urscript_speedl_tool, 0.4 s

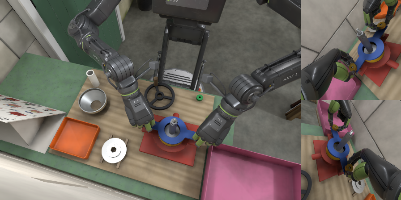R -37 635 247, 1 100 0, 47 0 -88, 21, tips 15 28 125, 23 63 125, 7 64 126, -10 40 61, -21 40 55. L 155 636 190, 0 100 0, 67 0 74, 20, tips 15 -29 124, 24 -65 125, 6 -62 125, -10 -40 60, -21 -40 55. Base. Camera 787, -3 89 46, 100 3 0

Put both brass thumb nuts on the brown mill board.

speedl(in_tool([-0.002, -0.002, -0.004, 0.00, -0.01, -1.15]), a=5) # right
rq_move(241) # right
set_thumb([0.003, 0.011, -0.003]) # right
set_index([0.002, -0.005, -0.003]) # right
set_middle([-0.002, -0.005, -0.002]) # right
set_ring([0.000, 0.002, -0.010]) # right
set_little([-0.002, 0.001, -0.007]) # right
speedl(in_tool([0.000, -0.001, -0.006, 0.01, -0.01, -1.15]), a=5) # left
rq_move(241) # left
set_thumb([0.000, 0.000, 0.000]) # left
set_index([0.000, 0.000, 0.000]) # left
set_middle([0.000, 0.000, 0.000]) # left
set_ring([0.002, -0.002, -0.004]) # left
set_little([-0.001, -0.002, -0.003]) # left
set_base([0.000, 0.000, 0.000])
